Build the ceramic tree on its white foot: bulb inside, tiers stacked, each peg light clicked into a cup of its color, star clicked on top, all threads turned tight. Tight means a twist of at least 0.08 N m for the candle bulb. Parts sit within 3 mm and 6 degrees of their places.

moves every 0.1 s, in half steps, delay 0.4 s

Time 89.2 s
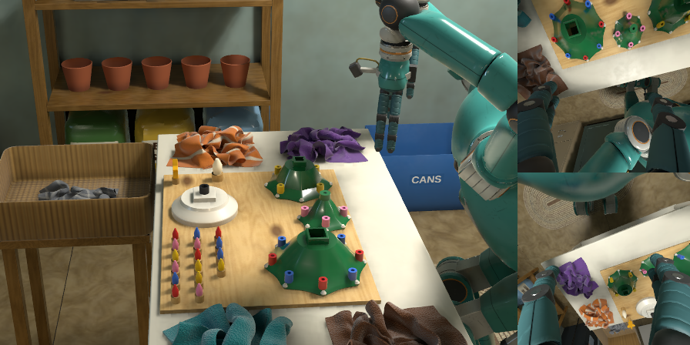C528 R584672685500600499477500403126t500425646i512574647m488574647e584642754 L564670611501600500522500598126t500575645i512426647m488426647e618642571

hold
R500496500e495502496 L500496500e492502494
R503484500e487504491 L503484500e479504485
R503468500e483498485 L503470500e471496479
R501456498e487486483 L501456498e473482483
R501446498499500502500e495474484 L500446500e479470492
R500450500e503466490 L500448500500500500500e485466497
R500456500502500501500e508460496 L500456500e494464498
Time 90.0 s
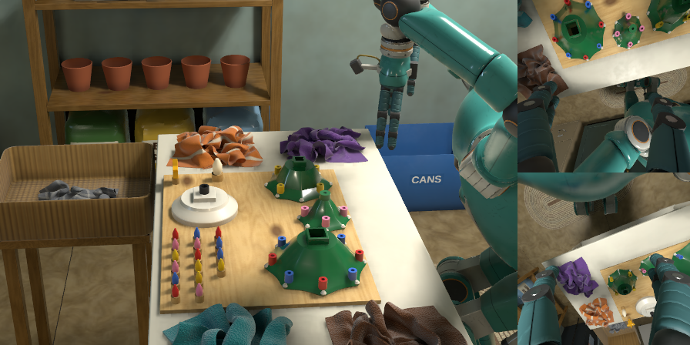C528 R584668685500600500477500403126t500425646i512574647m488574647e582642752 L564666611501600500522500598126t500575645i512426647m488426647e615641568

R500460500e508460499 L500460500e498462499
R500460500e507460500 L500460500e501462498
R500462500e506460502 L500462500e501460498
R500458500e509458501 L499458502e503458500
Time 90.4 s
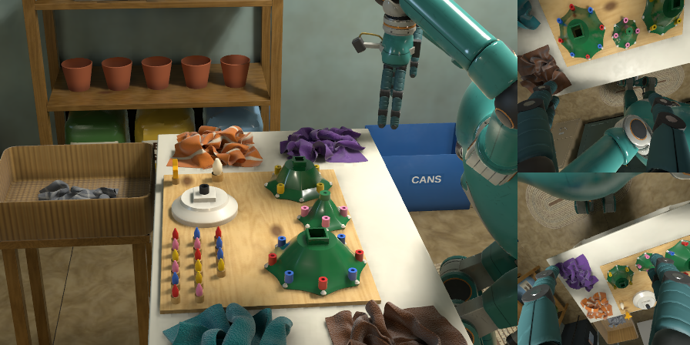C528 R584657685500600500477499403126t500425646i512574647m488574647e582635750 L564655611501600500522500598126t500575645i512426647m488426647e611634567

R500458500e509458501 L499458502e502458501
R500460500e507460500 L500460500e500460500
R497466500e505464504 L497466500e500462497
R497476500498500499500e502468507 L497476500e498466493
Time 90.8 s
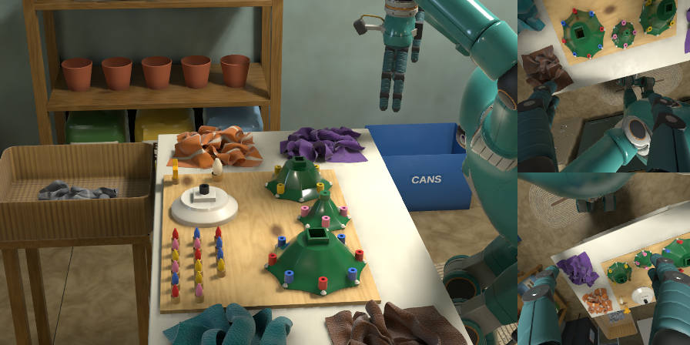C528 R585648685499600500477500403126t500425646i512574647m488574647e583627750 L564647611501600500522500598126t500575645i512426647m488426647e612625567

R497490500 L497490500e496484495
R497500500
R497502500501500498500 L500502500
hold
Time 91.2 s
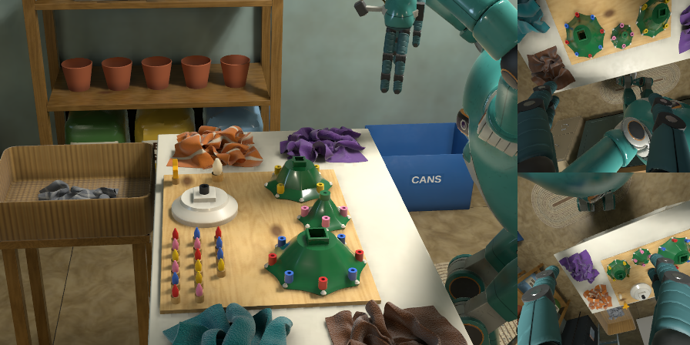C528 R584641685500600499477499403126t500425646i512574647m488574647e585619750 L564639611501600500522500598126t500575645i512426647m488426647e611617567

hold
L500498500
B503503504
B510509512
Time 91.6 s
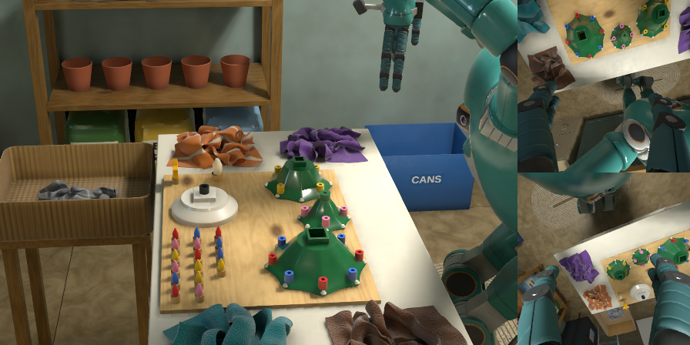C528 R584641685501600499477500403126t500425646i512574647m488574647e584619751 L564639611501600500522500598126t500575645i512426647m488426647e611617567

B517516521
B524523529
B529529536
B533533541
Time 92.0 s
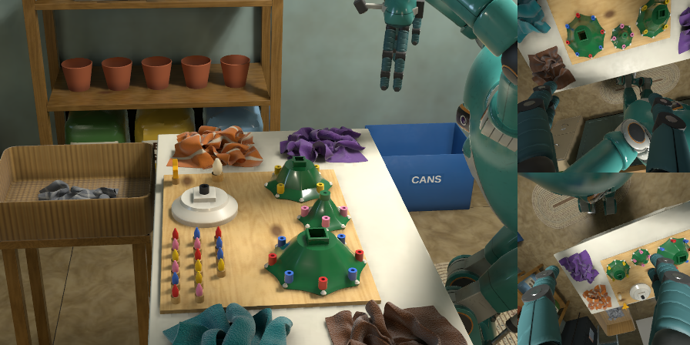C528 R583641684500600499478499402126t500425646i512574647m488574647e581618748 L564639609500600500521500598126t500575645i512426647m488426647e611617565

B535535544
B536536545
B535535545
B532532542
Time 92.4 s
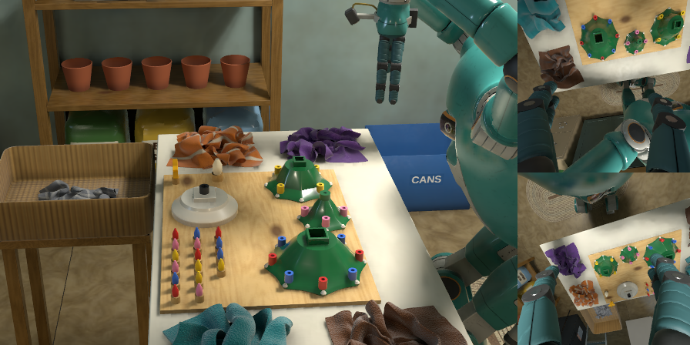C528 R568641666501600499488500401126t500425646i512574647m488574647e561618731 L557639590500600500511500599126t500575645i512426647m488426647e609617551

B529529537
B524524530
B518517522
B510510513
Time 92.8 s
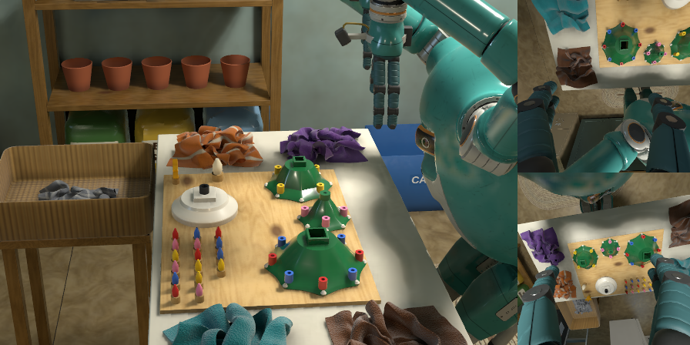C528 R551641639501600500503500400126t500425646i512574647m488574647e537618706 L551639563501600500496500600126t500575645i512426647m488426647e609617534

hold
hold
hold
hold
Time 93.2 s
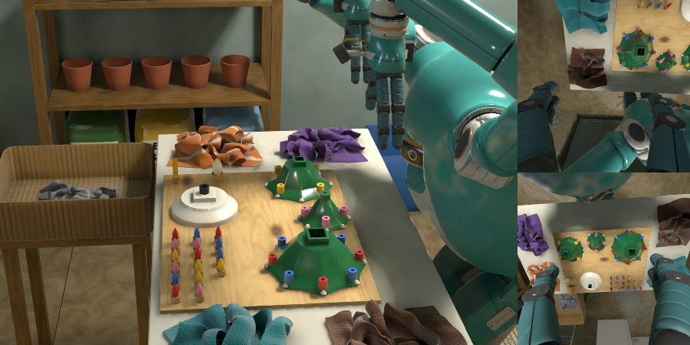C528 R546641628501600500509500400126t500425646i512574647m488574647e526618691 L550639551501600500490500600126t500575645i512426647m488426647e609617525

hold
hold
R502500501
hold
